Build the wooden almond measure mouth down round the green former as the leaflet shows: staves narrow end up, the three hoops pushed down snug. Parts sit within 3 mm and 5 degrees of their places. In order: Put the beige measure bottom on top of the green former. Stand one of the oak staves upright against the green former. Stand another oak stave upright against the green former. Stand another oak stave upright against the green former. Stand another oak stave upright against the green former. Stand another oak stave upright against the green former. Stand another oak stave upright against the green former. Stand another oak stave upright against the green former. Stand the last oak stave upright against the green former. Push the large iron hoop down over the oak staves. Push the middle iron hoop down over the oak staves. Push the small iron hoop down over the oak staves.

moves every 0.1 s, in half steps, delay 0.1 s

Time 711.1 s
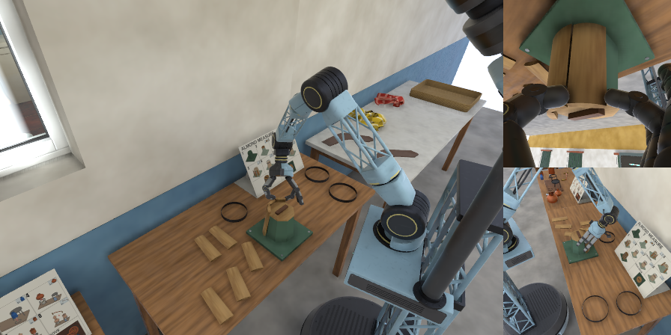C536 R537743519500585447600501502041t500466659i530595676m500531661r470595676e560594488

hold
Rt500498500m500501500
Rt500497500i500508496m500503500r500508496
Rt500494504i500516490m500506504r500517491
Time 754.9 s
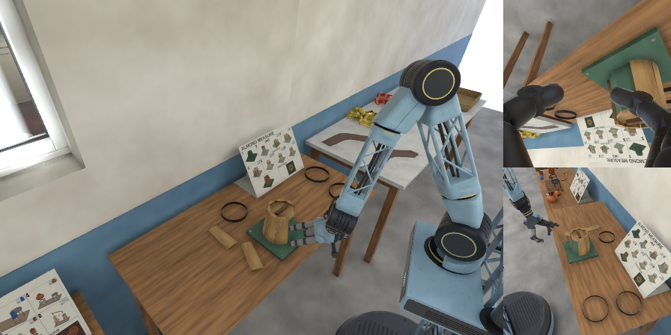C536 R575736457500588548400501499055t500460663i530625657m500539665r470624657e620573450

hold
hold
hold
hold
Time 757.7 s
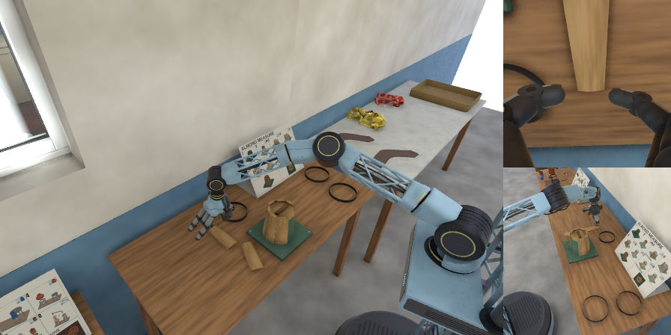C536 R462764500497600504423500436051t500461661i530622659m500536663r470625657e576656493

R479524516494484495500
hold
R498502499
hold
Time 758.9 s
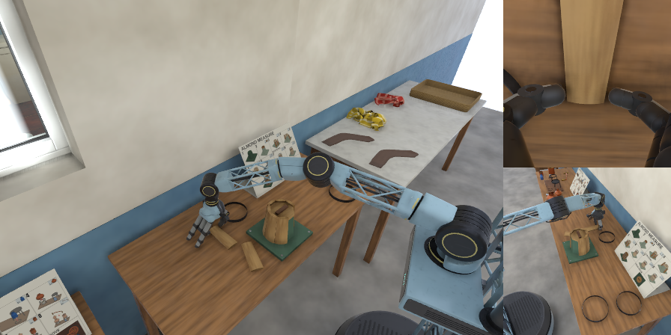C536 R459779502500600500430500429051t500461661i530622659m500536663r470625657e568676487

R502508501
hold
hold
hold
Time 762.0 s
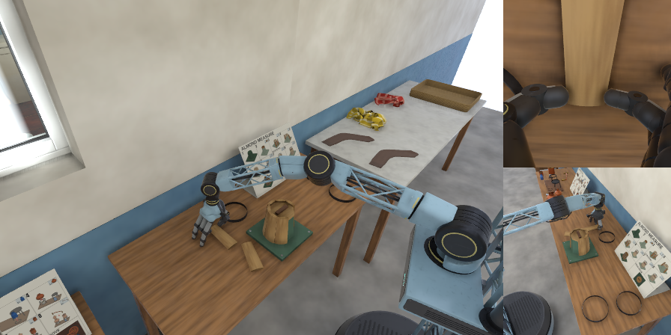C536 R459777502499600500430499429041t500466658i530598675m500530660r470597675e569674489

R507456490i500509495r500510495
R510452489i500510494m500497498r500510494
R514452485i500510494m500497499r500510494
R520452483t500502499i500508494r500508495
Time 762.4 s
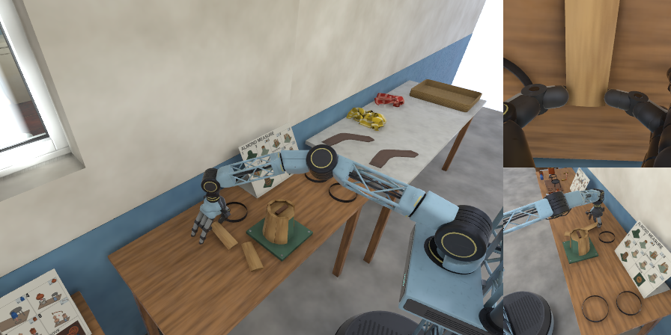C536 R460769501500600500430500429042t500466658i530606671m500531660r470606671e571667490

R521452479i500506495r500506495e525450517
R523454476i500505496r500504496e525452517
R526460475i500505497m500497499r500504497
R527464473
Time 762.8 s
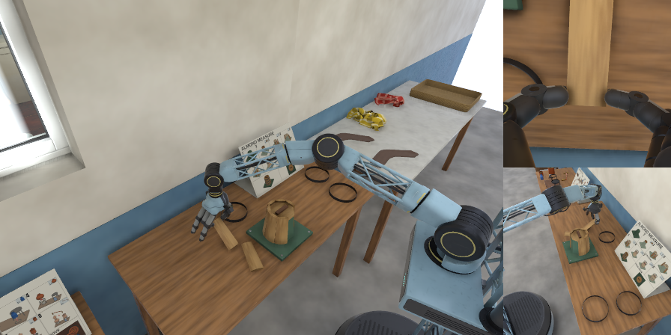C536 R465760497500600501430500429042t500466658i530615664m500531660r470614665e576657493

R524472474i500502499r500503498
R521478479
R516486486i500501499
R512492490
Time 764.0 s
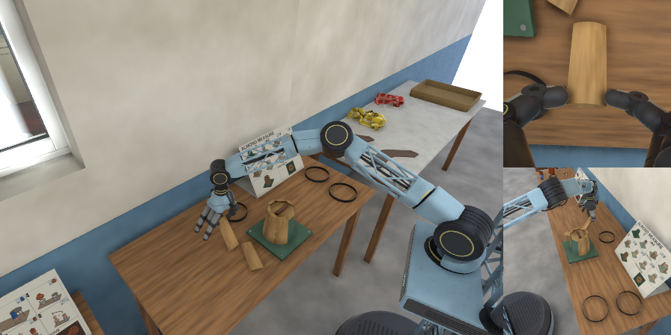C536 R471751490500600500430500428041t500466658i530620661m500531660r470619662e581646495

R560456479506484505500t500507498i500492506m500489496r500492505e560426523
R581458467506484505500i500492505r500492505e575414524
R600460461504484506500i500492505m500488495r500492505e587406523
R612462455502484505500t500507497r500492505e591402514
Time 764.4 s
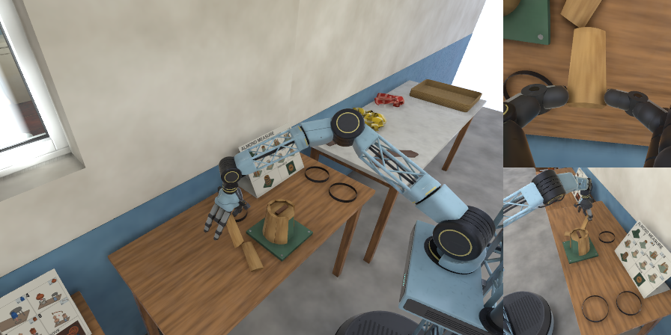C536 R481744487496600504438501422041t500466659i530610669m500531660r470608669e591633499

R619466454502486505500i500494503r500492505e594406509
R621472455503486504500i500494503r500492504e593410502
R623476459503486504500e594414496
R625478464502486505500i500495502e597418490
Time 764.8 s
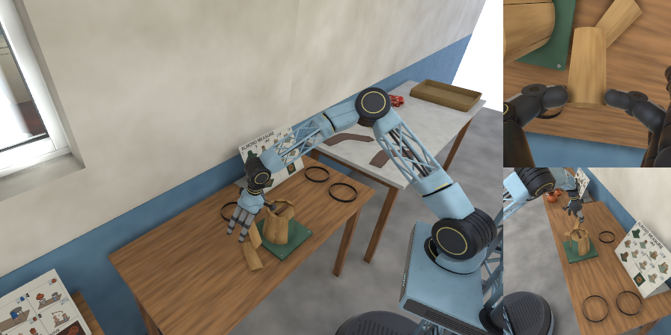C536 R504737478490599506446500416041t500466659i530602673m500530660r470599675e610613501

R628482472504486506500i500495502r500498501e602422488
R630486482504484506500e606426486
R627492497503482508500e608434485
R624500511503480508500e613442485
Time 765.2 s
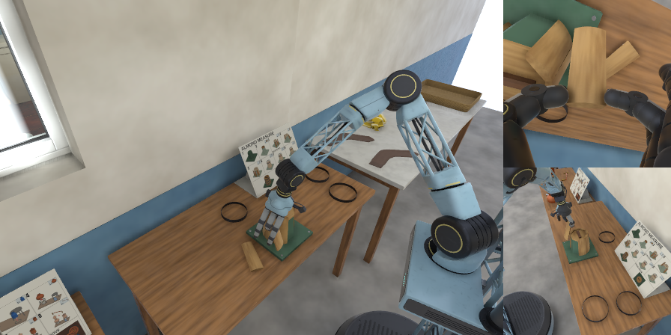C536 R530732473484598508455500411041t500466659i530596675m500530660r470595676e629597498

R614508532504478511500e612458491
R602516551503476513500e606468493
R584522573504474513500e591472488
R568528588504472515500e584492506
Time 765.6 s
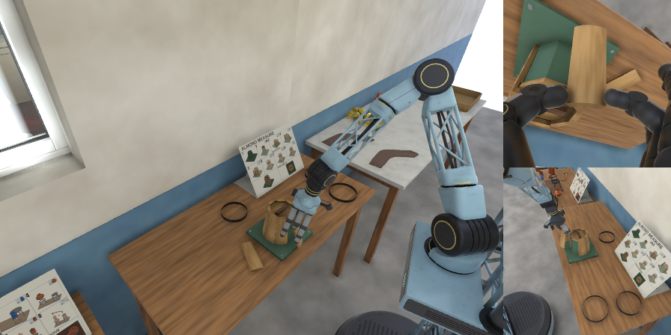C536 R552733478475596508469500405041t500466659i530596676m500530660r470595676e651587495

R545532589503470517500e580520533
R523532583503470517500e577544556
R506528564503472517500
R492520538502476514500
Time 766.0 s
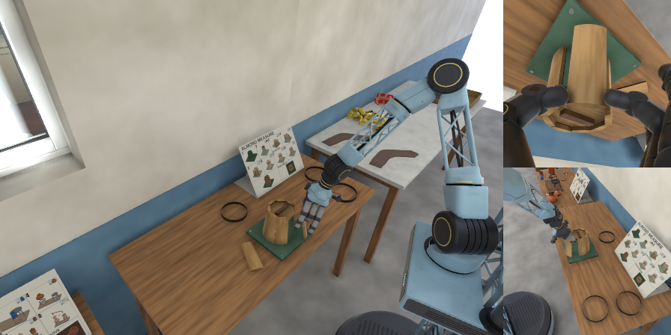C536 R562739495463593504489500401041t500466659i530596676m500530660r470595676e666590501

R491512518501484512500
hold
hold
hold
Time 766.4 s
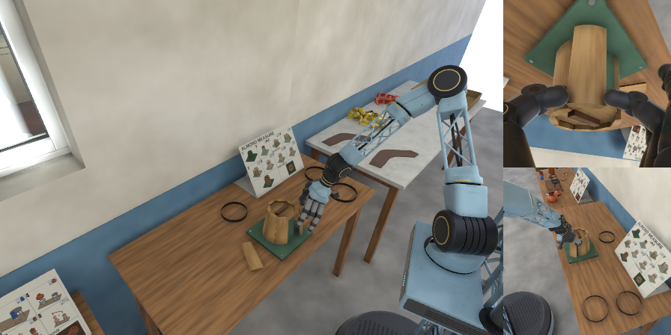C536 R561741501456590499502500400041t500466659i530596676m500530660r470595676e673598509

hold
R495504502502502505500e503498499
R492506498503502513500e505502503
R491508496504500515500i500499501m500489496e522520518
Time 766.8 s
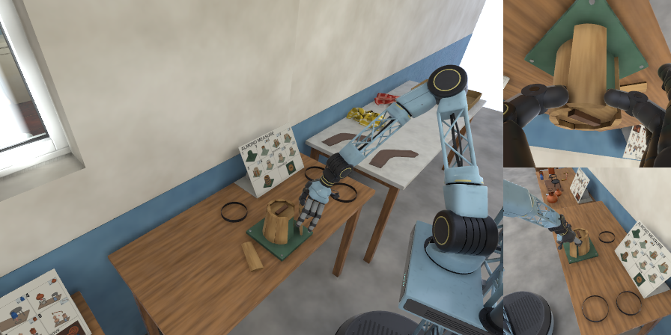C536 R560741501455589500501500400041t500466659i530596676m500530660r470595676e673597508

R492506494503502517500e537536530
R488506496501502512500t500506498m500490496e533540532
R485506499501502507500i500499500e519532525
R487510500500500504500e508522515
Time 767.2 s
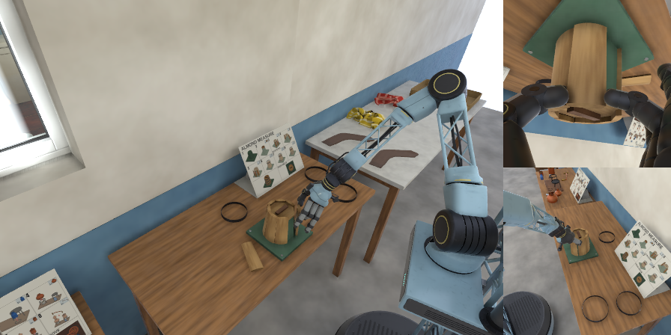C536 R558742500446584502500502400041t500466659i530595676m500530660r470595676e678604514

R494510499t500504498m500493497e504512509
R500508500t500501499i500501500m500498499e503504504
Rt500499500m500501500e502500501
Re500496496
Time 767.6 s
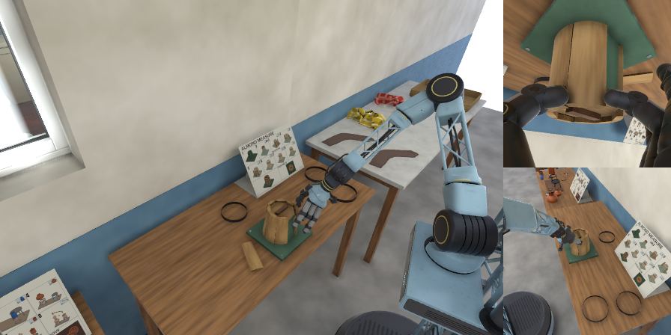C536 R556743500444583502500502400041t500466659i530594676m500530660r470595676e678608517

Rt500499500m500502500e500494496
Rt500497500i500510495m500503500r500510495e499492493
Rt500494504i500517491m500506505r500517491e498492495
Rt500496503i500521487m500506505r500519489e498492495
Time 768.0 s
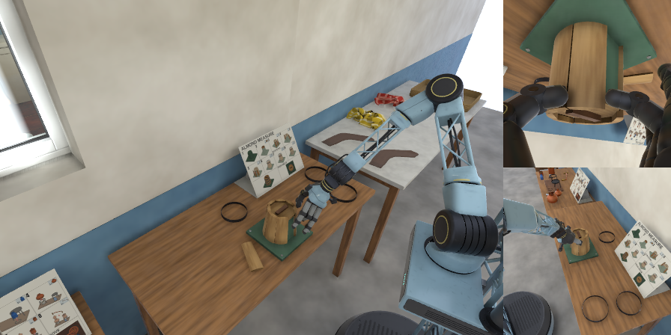C536 R556743500444583502500502400044t500465659i530597676m500532660r470597676e679609517

Ri500517487m500504504r500516489e498492495
Ri500510492r500511491e498492495
Ri500508493r500509492e499492493
Ri500507493e499492493
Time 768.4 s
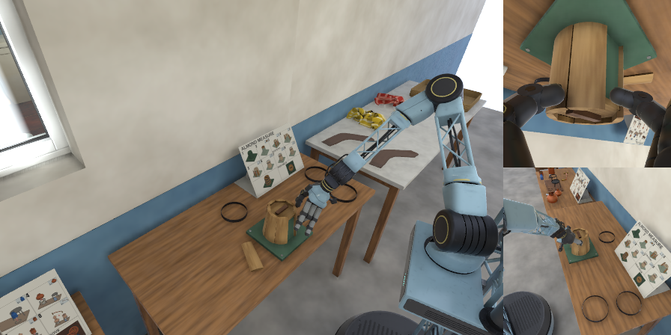C536 R556743500444583502500502400054t500461662i530617664m500538665r470618663e679608517

Rt500499500r500504497e500492496
Rt500499501i500503497e500492496
Ri500503497e500494496
Ri500503497e499492493
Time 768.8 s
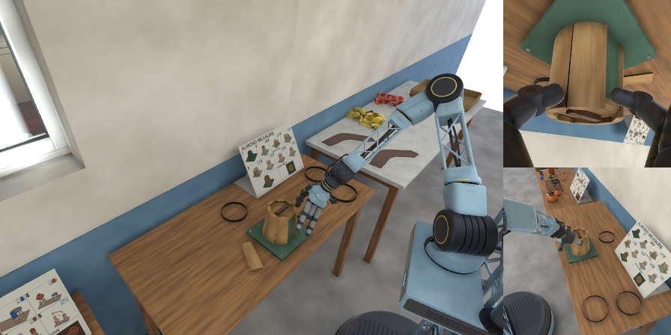C536 R556743500444583502500502400055t500460662i530618662m500538665r470625657e679608517

Ri500503497e499492493
Re498492495
Ri500505496
R507496499t500497506i500506495m500503506
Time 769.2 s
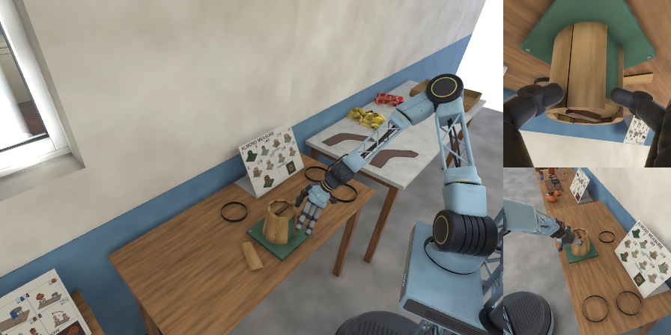C536 R556743500444583502500502400055t500459663i530616665m500538665r470624657e679609517

R521488499t500493511i500505496m500507511
R525486495500508496500t500492511i500505496m500507511
R517494488499522493500i500505496m500505507
R505502471498538490500i500505496
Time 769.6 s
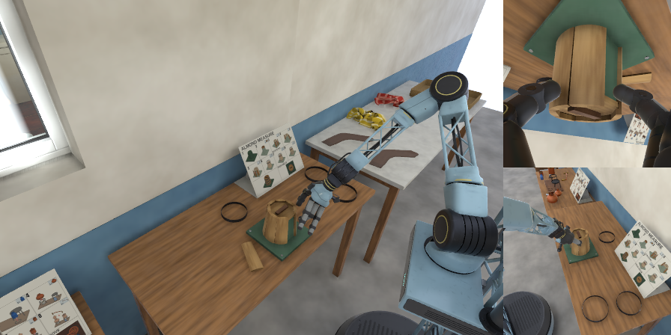C536 R559741500445583503498502400069t500453673i530620661m500545675r470624657e681605514

R501508449497550487500t500500501
R493510429497552487500
R480514420496550489500i500502498e401528520
R471516420496546491500e385536519
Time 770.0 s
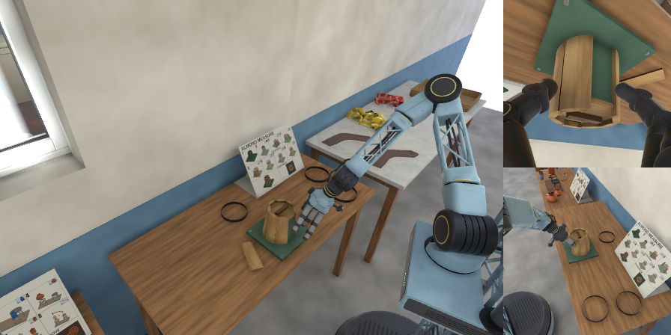C536 R560742491455588516468501405074t500450676i530623659m500547678r470624657e674609518

R462518425496542491500e374534511
R450518430497538492500e366524495
R442520437497536492500e368522487
R431522445495536493500
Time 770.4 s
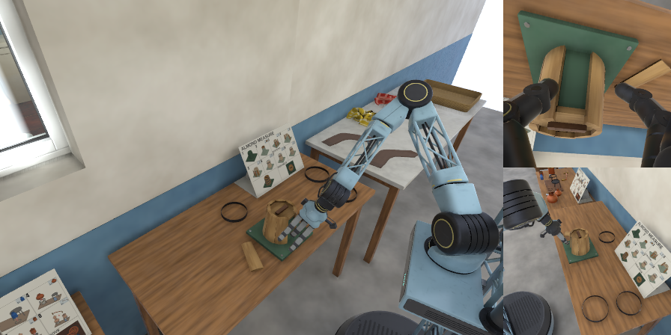C536 R553745477466590526441501419073t500451676i530623659m500547678r470624657e650617521

R419524453492536494500
R403528462490536493500e381546478
R389532476490536493500e386558478
R379536495487534491500e401568484
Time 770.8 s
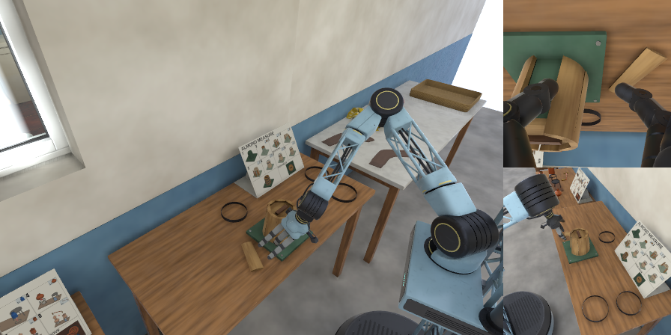C536 R538749467478593529423501436073t500451676i530623659m500547678r470624657e624624517

R377538514484532492500e419572488
R386542535482528491500e439574496
R399544550481524493500e457576505
R417544554479518494500e476574512
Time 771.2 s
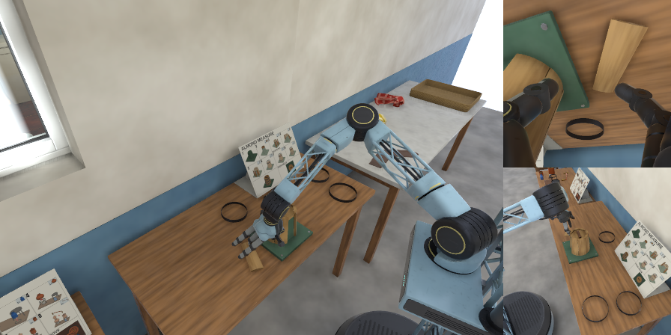C536 R515757468491597522410502456073t500451676i530623659m500547678r470624657e606639514

R437542554476514495500e487572516
R459538542476510495500e501568521
R477534529478506496500
R490526515485502499500
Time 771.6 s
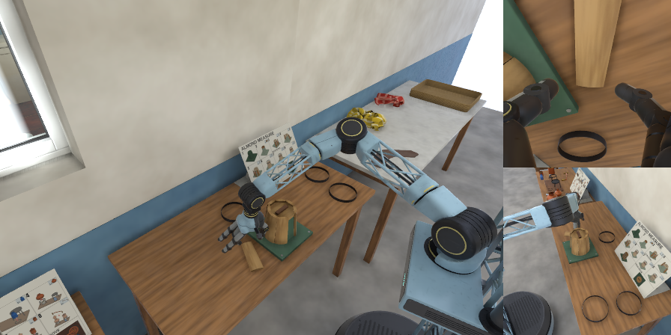C536 R501765478499600507406501466073t500451676i530623659m500547678r470624657e601655516

R498514508493500501500
R499502502
hold
hold
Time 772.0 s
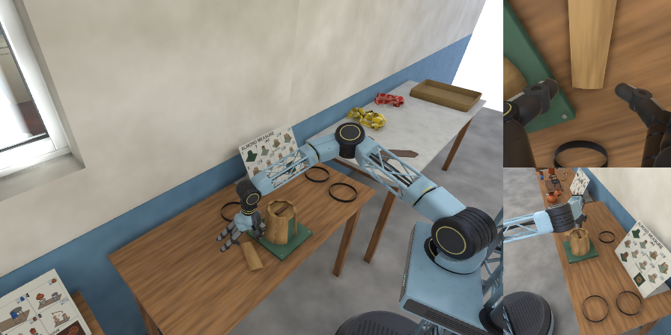C536 R500768479500600500406500466073t500451676i530623659m500547678r470624657e602660518

R496518485499500502500
R493532474497498505500
R494540477
R497532492e496516500
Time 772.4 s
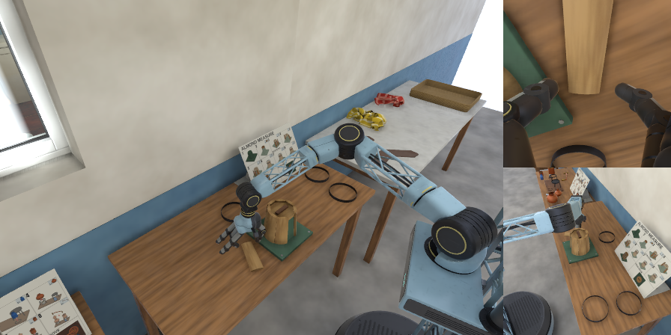C536 R499771477499600499406498466073t500451676i530623659m500547678r470624657e601661518

R501522498e499514502
R498516499
R493508496
R483504494
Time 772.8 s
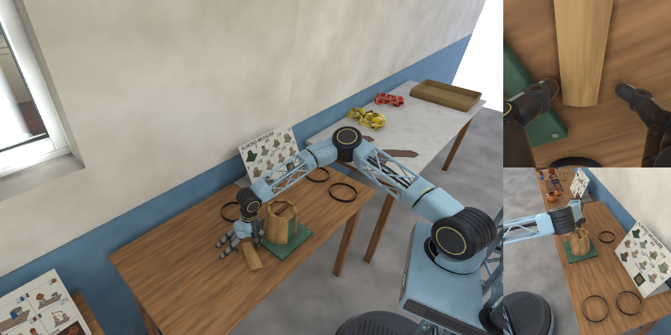C536 R498775476498600499406497466073t500451676i530623659m500547678r470624657e600665518

R476504490
R474504489
R478504491
R483502494
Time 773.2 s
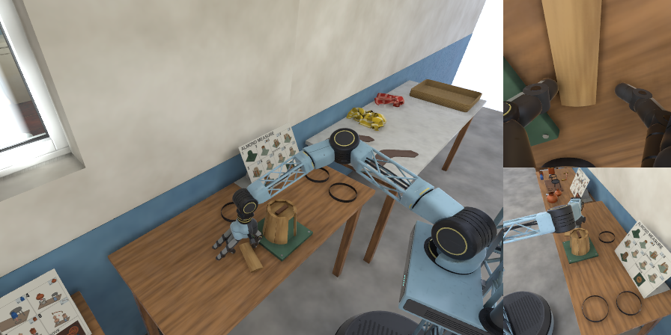C536 R494776474498600499406498466074t500450676i530623659m500547678r470624657e597666515

R492494498
R501484503501496503500t500502500i500502498m500498499e507488504
R504472513503470499500t500505494m500495493e512492508
R505470521503446495500t500508489m500492488
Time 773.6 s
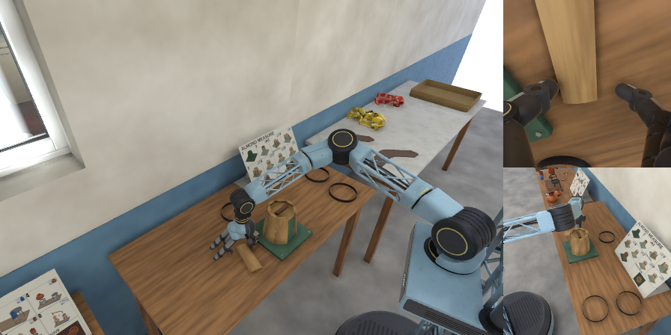C536 R492774473498600499406497465073t500451676i530623659m500547678r470624657e595665514

R503476517501454494500t500505493m500496493
R501484507501480498500t500504492m500496492
R500488500t500503495m500497495
Rt500502496
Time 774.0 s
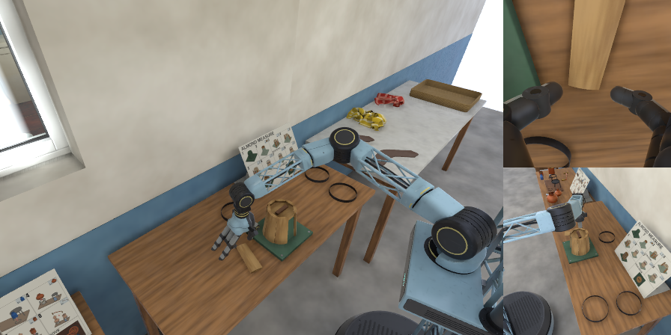C536 R493769476500600500419500441057t500458667i530622659m500539667r470624657e597664515

R500498500t500501497m500501500
Rt500499504i500501499m500497499r500499500
Rt500498502i500503498m500500499r500500499
Rt500500501m500499499r500501499
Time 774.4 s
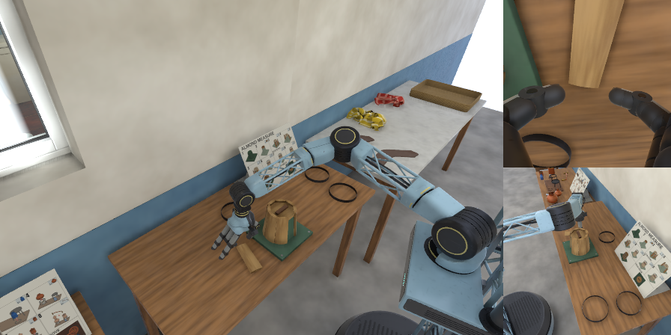C536 R493768476500600500419500441052t500461662i530622660m500537664r470624658e597663515

Rt500501497m500501500
R503516499500506500500
R505540498500520500500e497516501
R505554498500522500500e495528502
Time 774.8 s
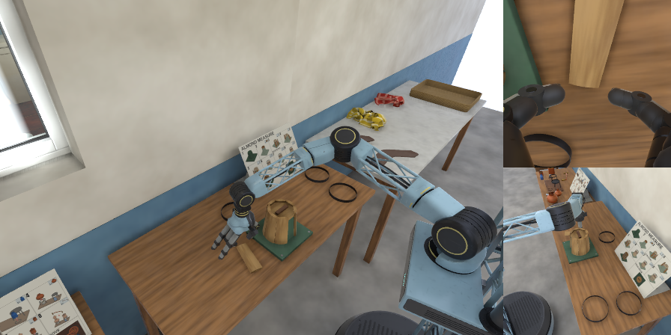C536 R493768476500600500418500442051t500461662i530624657m500536663r470625657e597663515

R503552499500514500500
R500538500
R500528500
R500516500
